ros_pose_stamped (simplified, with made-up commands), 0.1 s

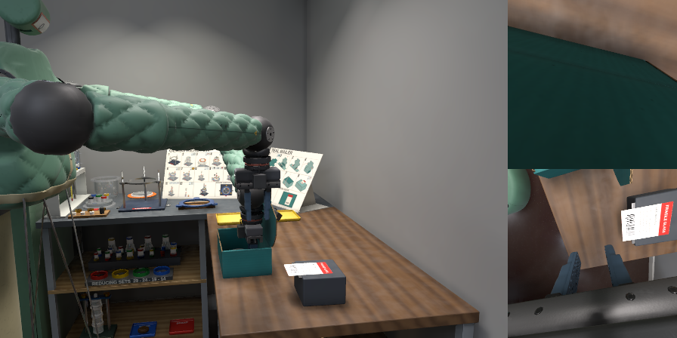R 781 -231 223, 0 0 -100, 99 16 0, 36. L 762 -37 27, 0 0 -100, 17 -99 0, 39. Base. Camera 790 -1261 503, -2 99 -15, 100 1 -2
right_pose: {position: {x: 0.7812, y: -0.2310, z: 0.2230}, orientation: {x: -0.648, y: -0.761, z: 0.000, w: 0.003}}
right_gripper: {position: 0.0356}
left_pose: {position: {x: 0.7620, y: -0.0373, z: 0.0273}, orientation: {x: -0.996, y: -0.085, z: 0.000, w: 0.000}}
left_gripper: {position: 0.0391}
base: {forward: 0.0000, left: 0.0000, turn_left: 0.000}

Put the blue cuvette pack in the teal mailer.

right_pose: {position: {x: 0.7813, y: -0.2312, z: 0.2238}, orientation: {x: -0.648, y: -0.761, z: -0.001, w: 0.003}}
left_pose: {position: {x: 0.7618, y: -0.0375, z: 0.0189}, orientation: {x: -0.996, y: -0.089, z: 0.000, w: 0.001}}
left_gripper: {position: 0.0541}
